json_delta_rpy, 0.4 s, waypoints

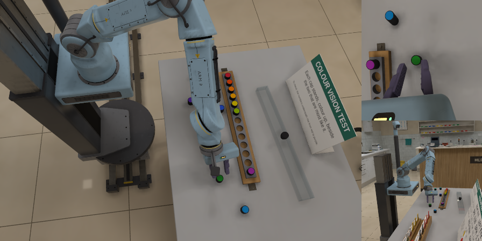R 440 -487 43, 9 -61 -79, -99 -14 0, 33. Base. Camera 320 -659 837, 4 42 -91, 99 -13 -2

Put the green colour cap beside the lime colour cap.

{"arm": {"position": {"x": 0.8, "y": -9.2, "z": -16.4}, "rotation": {"roll": 0.1, "pitch": 0.1, "yaw": 0.3}}, "base": {"forward": 0.0, "left": 0.5, "turn_left": 0.0}}
